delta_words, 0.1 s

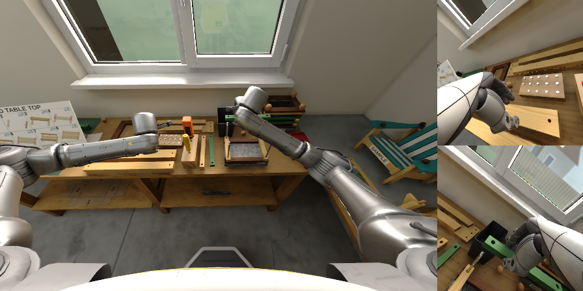R 95 455 592, -2 98 19, -6 -20 98, 19, tips 16 32 134, 26 66 136, 7 67 135, -12 67 131. L -317 546 490, 0 100 0, 63 0 -77, 35, tips 14 -25 134, 25 -76 135, 7 -76 135, -11 -77 132. Base. Head 0 49. Camera 669, 0 75 66, 100 0 0

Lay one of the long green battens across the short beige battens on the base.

R down 1 near 1 tipaway 0 close 15t500525491i498486495m500495498r500497499 L right 0 close 1t500500500r499499500 B500500500
